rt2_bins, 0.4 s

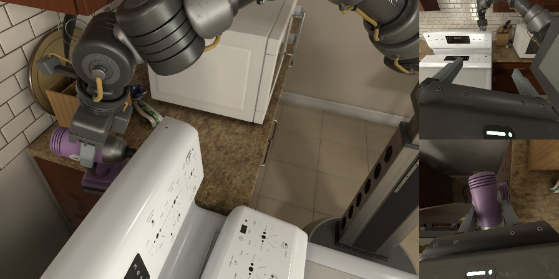R 481 -787 243, 0 -36 -93, -97 -22 8, 51. L 382 67 361, 3 -98 -18, -97 1 -23, 110. Camera 771 -491 621, -69 -21 -69, -32 95 3

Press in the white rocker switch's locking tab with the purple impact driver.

0 127 127 128 128 128 128 159 128 128 128 128 128 128 0
